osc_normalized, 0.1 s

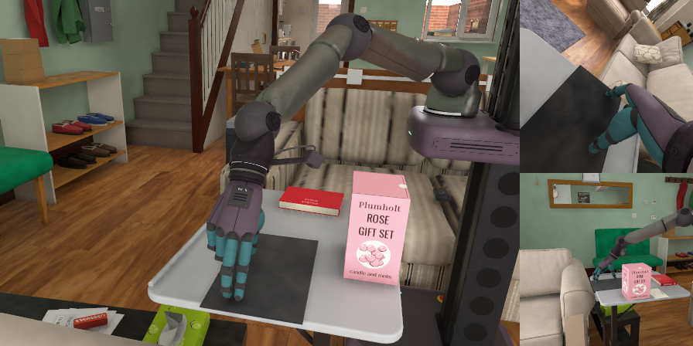R 448 613 332, 5 -5 -100, -1 100 -5, 96, tips 15 -12 123, 24 106 124, 6 107 125, -10 40 66, -22 39 59. Camera 299 1162 698, 21 -92 -34, -97 -23 2

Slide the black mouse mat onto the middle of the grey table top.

[0.000, 0.000, 0.000, 0.000, 0.000, 0.000, -1.00, 0.000, 0.000, 0.000, 0.000, 0.000, 0.000, 0.000, 0.000, 0.000, 0.000, 0.000, 0.000, 0.000, 0.000, 0.000]
